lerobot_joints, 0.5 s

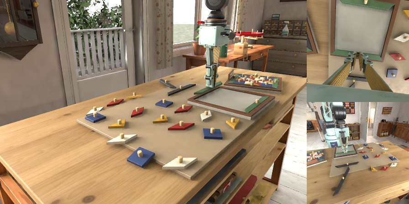R joints -17 32 120 0 29 -162, 644 190 912, 0 0 -100, 1 100 0, 11. Torso joints 84. Camera 152 1123 1198, 63 -70 -35, -75 -67 -2
{"j1.pos": -17.2, "j2.pos": 31.6, "j3.pos": 119.9, "j4.pos": -0.2, "j5.pos": 28.6, "j6.pos": -162.3, "grip.pos": 6, "t1.pos": 84.3}

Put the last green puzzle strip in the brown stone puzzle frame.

{"j1.pos": -17.3, "j2.pos": 33.2, "j3.pos": 120.6, "j4.pos": -0.2, "j5.pos": 26.3, "j6.pos": -162.2, "grip.pos": 0, "t1.pos": 84.2}
